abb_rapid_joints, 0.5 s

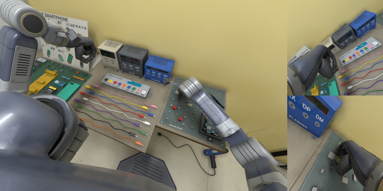R joints 17 48 -71 87 13 -82 58, 546 -26 3, 2 0 -100, 100 -3 2, 9, tips 18 29 106, 18 63 108, 6 43 71, -9 40 62, -21 39 57. L joints 88 73 -49 113 77 -98 13, 390 394 236, 0 0 -100, -100 0 0, 0, tips 18 -42 103, 19 -52 105, 6 -44 66, -10 -42 58, -22 -41 53. Torso joints 519. Base. Camera 99 28 566, 52 21 -83, 37 -93 0
T_ROB_R: MoveAbsJ [17.1,48.0,-70.8,87.2,13.5,-81.7,58.1], vmax, fine, tool0;
T_ROB_R: g_MoveTo 8.9;
T_ROB_R: Set_thumb [18.0,29.2,106.2];
T_ROB_R: Set_index [18.1,63.1,107.6];
T_ROB_R: Set_middle [6.3,43.2,70.8];
T_ROB_R: Set_ring [-9.5,40.5,62.4];
T_ROB_R: Set_little [-20.7,38.8,56.5];
T_ROB_L: MoveAbsJ [87.9,72.7,-48.9,113.2,77.2,-97.9,12.7], vmax, fine, tool0;
T_ROB_L: g_MoveTo 0.0;
T_ROB_L: Set_thumb [17.8,-41.5,102.9];
T_ROB_L: Set_index [19.4,-51.9,105.2];
T_ROB_L: Set_middle [6.2,-44.4,65.5];
T_ROB_L: Set_ring [-9.8,-41.8,58.1];
T_ROB_L: Set_little [-21.7,-40.7,52.9];
Set_torso [518.8];
Set_base [0.0,0.0,0.0];

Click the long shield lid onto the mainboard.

T_ROB_R: MoveAbsJ [26.9,46.1,-72.7,98.1,14.6,-86.3,54.4], vmax, fine, tool0;
T_ROB_R: g_MoveTo 5.5;
T_ROB_R: Set_thumb [18.1,31.1,105.3];
T_ROB_R: Set_index [18.8,59.9,106.4];
T_ROB_R: Set_middle [6.3,44.3,65.9];
T_ROB_R: Set_ring [-10.5,41.4,59.5];
T_ROB_R: Set_little [-20.7,39.8,54.5];
T_ROB_L: MoveAbsJ [88.0,72.5,-49.1,113.4,77.0,-97.9,12.7], vmax, fine, tool0;
T_ROB_L: g_MoveTo 0.1;
T_ROB_L: Set_thumb [18.7,-45.1,101.3];
T_ROB_L: Set_index [21.4,-49.2,103.6];
T_ROB_L: Set_middle [6.4,-45.4,60.1];
T_ROB_L: Set_ring [-9.9,-43.7,54.0];
T_ROB_L: Set_little [-21.9,-42.6,49.1];
Set_torso [520.1];
Set_base [-0.1,0.0,0.0];
